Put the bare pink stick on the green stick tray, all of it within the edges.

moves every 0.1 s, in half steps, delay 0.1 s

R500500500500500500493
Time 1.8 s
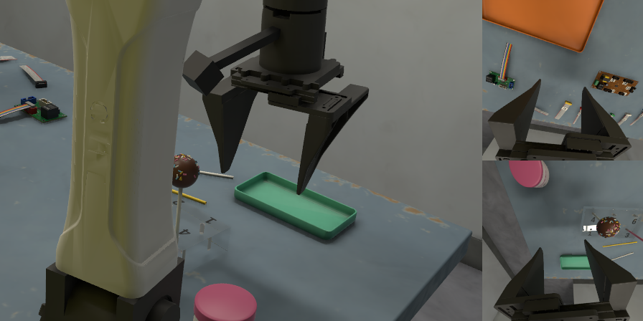C526 R516576395497600497410499545075 L396578485500600499411501546075

R504496505499494497500
R509492513498484492493
R516486524495468485500
R516482534491454480493
R510480540489444476500
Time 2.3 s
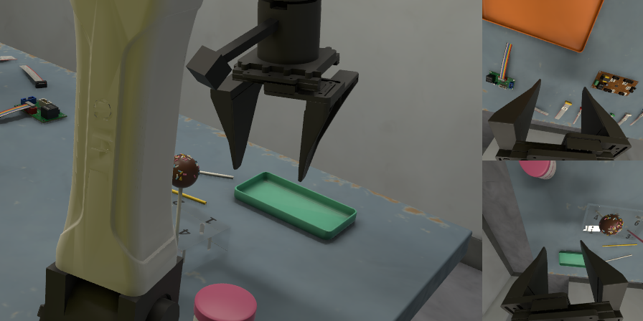C526 R517574397504600496406505533055 L396578485500600499411501546075

R503480540488438474493
R496482540487434473500
R489484540484434473493
R481484540481434474500
R475484539479434473500
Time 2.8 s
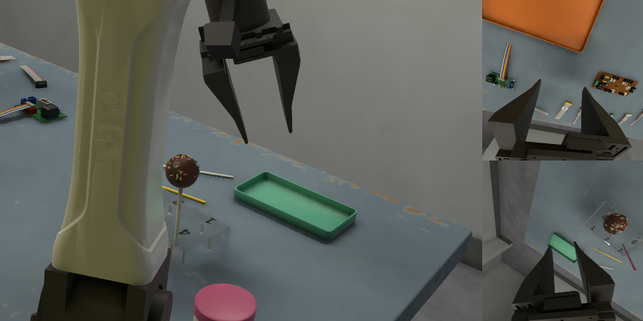C526 R517570406527596494405526482041 L396578485500600499411501546075

R468484539479434473500
R463486536477434473500
R458488533475434472500
R455488530473436471500
R452490527472438473500
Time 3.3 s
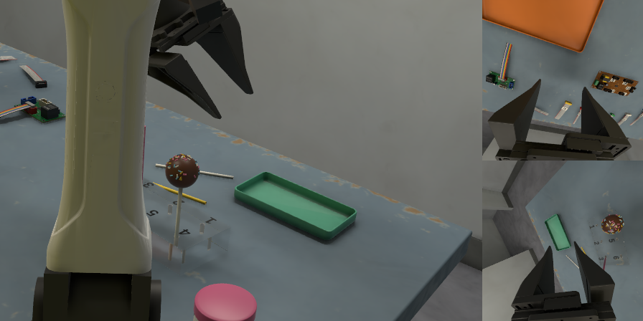C526 R509567415549587500435536433041 L396578485500600499411501546075

R449496524471438472500
R444500521470438469500
R442504513467438467500
R441510507465440466500
R440514505463442465500
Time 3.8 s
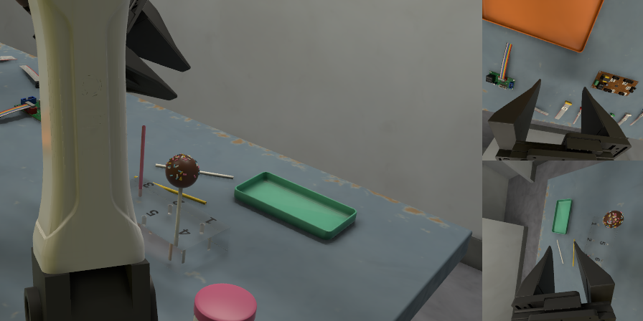C526 R496566420565575512483529406041 L396578485500600499411501546075

R443518500465446466500
R450518497467452470500
R462518497473464476500
R473514497480474480500
R486512496484482485500
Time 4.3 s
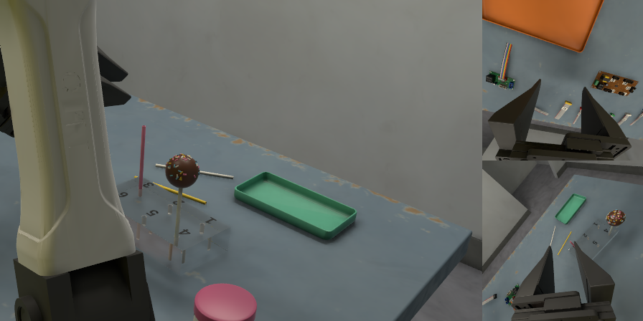C526 R484570421573565522523508403041 L396578485500600499411501546075

R493508496489488488500
R497506498
hold
R499502497494496494500
R499502497
hold
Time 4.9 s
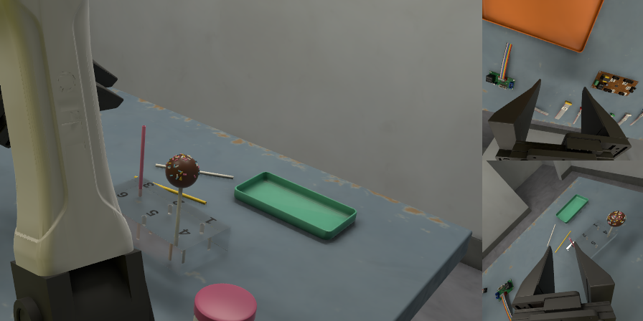C526 R482571421574563524529502404041 L396578485500600499411501546075

R508512498492498497500
R521528497490500501500
R528544497486500503500
R533552497483502504500
R531552500483500504500
R526552500482500503491
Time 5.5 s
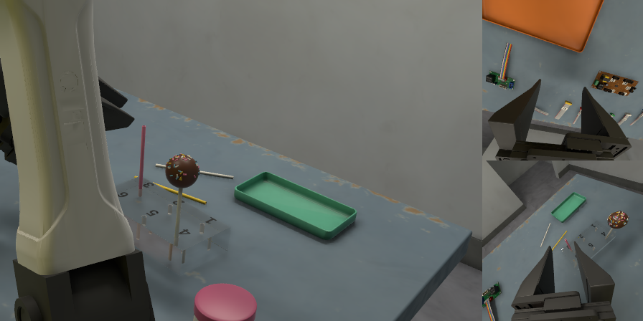C526 R486577420574565519529495404041 L396578485500600499411501546075

R522552500485500502500
R521548501490500501484
R516538501
R512528500
R507518500497500498500
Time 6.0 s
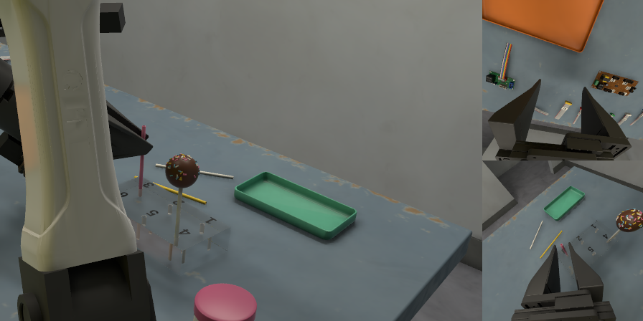C526 R491586421573567514529489405023 L396578485500600499411501546075

hold
hold
R506508499498500499478
hold
hold
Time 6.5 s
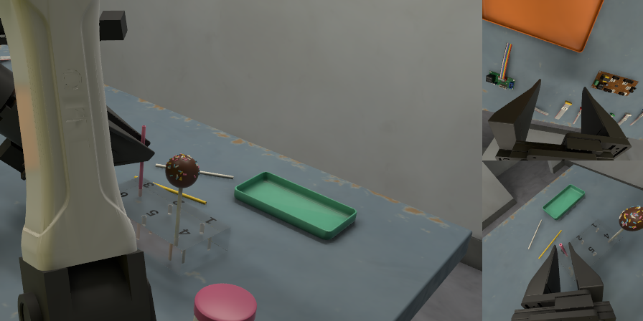C526 R491587421573567514529489405023 L396578485500600499411501546075

hold
hold
R504492500
R503474502500500500500
R503454502
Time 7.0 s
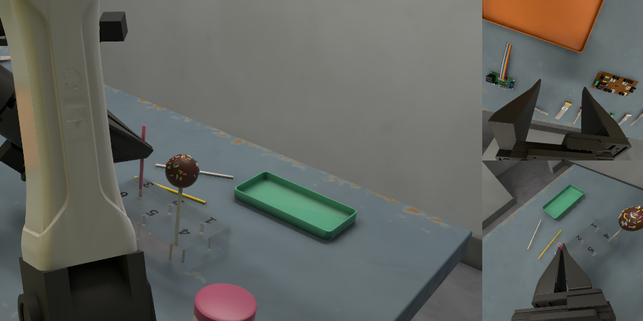C526 R491587421573567514529488405003 L396578485500600499411501546075

R502438504
R502434504
R502440501
R502456501
R502472501
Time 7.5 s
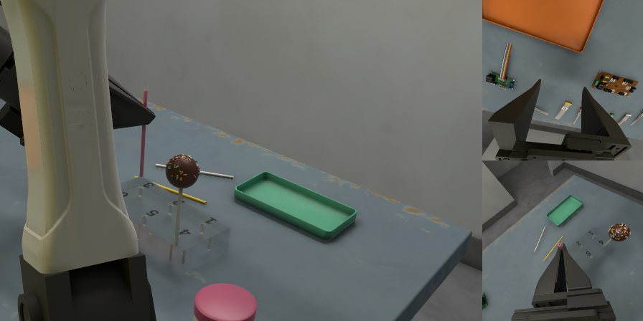C526 R491577421573567514529488405003 L396578485500600499411501546075

hold
hold
R503488502505500503500
R515482507507506511500
R529480514510512521500
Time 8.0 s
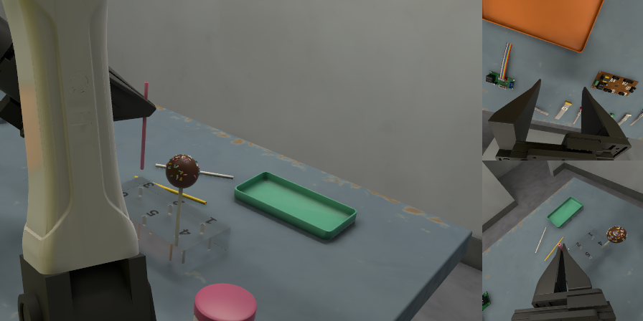C526 R492575421573567514529489405003 L396578485500600499411501546075

R548478521512520534500
R558480528516526546500
R566484530518530554500
R568492527518532557500
R569504522519532559500
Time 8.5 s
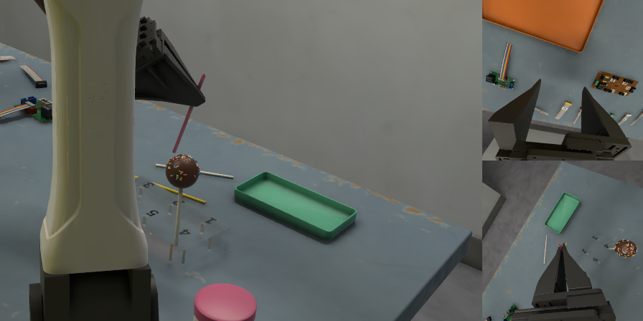C526 R504573425550586507510502401003 L396578485500600499411501546075

R566516518518532561500
R563524516518530561500
R561528515518530561500
R561532515519530559500
R561540515518530561500
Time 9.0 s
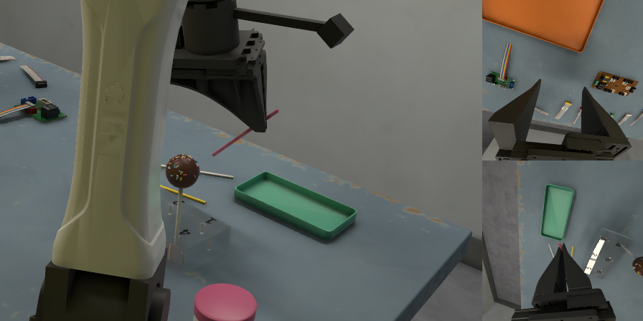C526 R518580427505600508479509403003 L396578485500600499411501546075

R562546514516530560500
R564548512516530557500
R562544511516530553500
R556536509516526546500
R543528506514518535500
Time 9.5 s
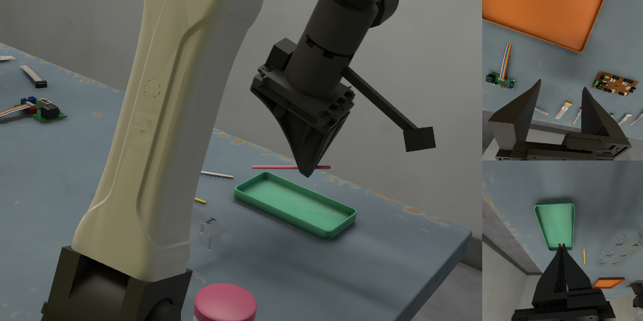C526 R531590429464590523452503413003 L396578485500600499411501546075

R528520504508512524500
R516514501505508515500
R510508504
R505506503502500504500
hold
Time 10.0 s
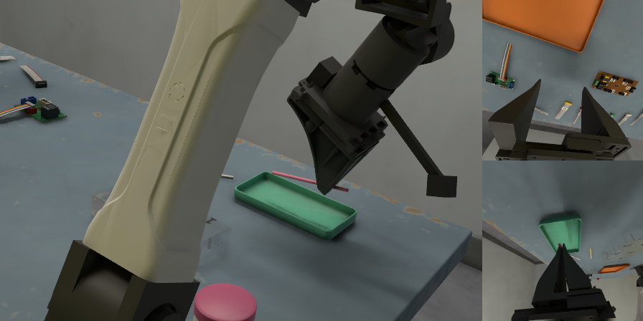C526 R536593429454583531444500417003 L396578485500600499411501546075

hold
R490520505498502506500
R477536509496502510500
R479546508496504510500
R480546506495502508500
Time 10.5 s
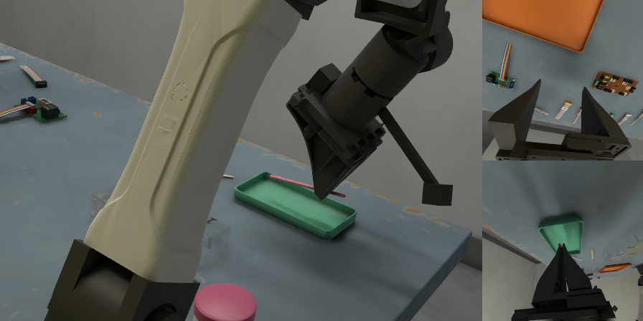C526 R535596430452582531443499418003 L396578485500600499411501546075

R483538504
R486530503
hold
hold
R490514501500500504513
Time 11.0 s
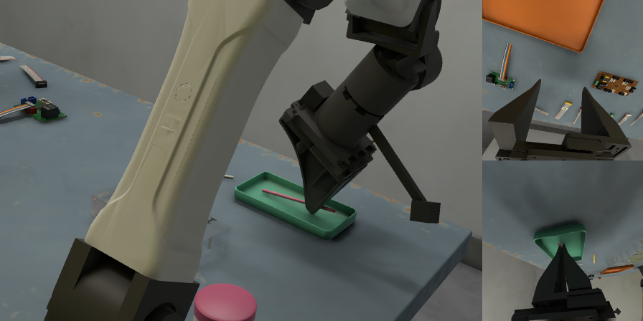C526 R533601431451582530443497418003 L396578485500600499411501546075

hold
R491516499498500503500
hold
R492512497
R492496497499500502500
R490476496503500499522
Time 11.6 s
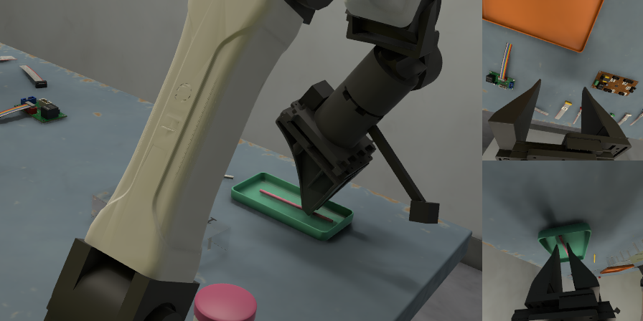C526 R533600431451581531443497418016 L396578485500600499411501546075

R490446496509500496500
R490416496513500494528
R489398495517500492500
R485398493517500492500
R486412491516500494500
